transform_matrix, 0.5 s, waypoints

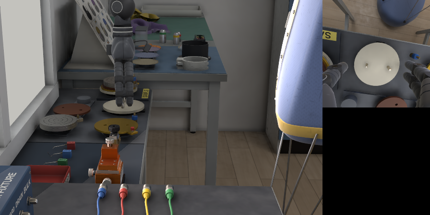R 628 -161 51, -4 10 -99, -28 95 11, 135, tips 0 -80 177, 15 77 178, -15 78 178. Camera 200 1361 512, 19 -93 -30, -98 -20 1
matrix: -0.958 -0.284 -0.036 0.628 -0.286 0.953 0.101 -0.161 0.006 0.107 -0.994 0.051; gripper: 0.135; thumb: 0.000 -0.080 0.177; index: 0.015 0.077 0.178; middle: -0.015 0.078 0.178

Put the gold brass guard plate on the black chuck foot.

matrix: -0.954 -0.298 -0.023 0.611 -0.298 0.953 0.047 -0.063 0.008 0.052 -0.999 0.089; thumb: 0.000 -0.079 0.176; index: 0.015 0.078 0.178
